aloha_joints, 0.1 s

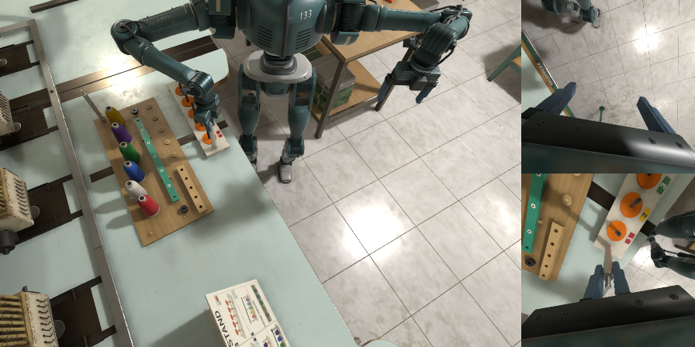R joints 85 66 -93 127 -96 85 168, 352 -252 181, 0 0 -100, -96 28 0, 17. L joints 122 75 -95 112 108 -111 40, 362 359 385, 0 0 -100, 0 100 0, 110. Torso joints 474. Base. Camera 997 -65 1068, -46 1 -89, -4 100 3
[2.125, 1.303, -1.652, 1.947, 1.887, -1.934, 0.696, 1.00, 1.490, 1.159, -1.630, 2.225, -1.678, 1.484, 2.929, 0.15, 0.474, 0.000, 0.000, 0.000]

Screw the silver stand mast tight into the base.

[2.125, 1.304, -1.652, 1.947, 1.887, -1.934, 0.696, 1.00, 1.490, 1.159, -1.630, 2.225, -1.678, 1.484, 2.929, 0.29, 0.474, 0.000, 0.000, 0.000]
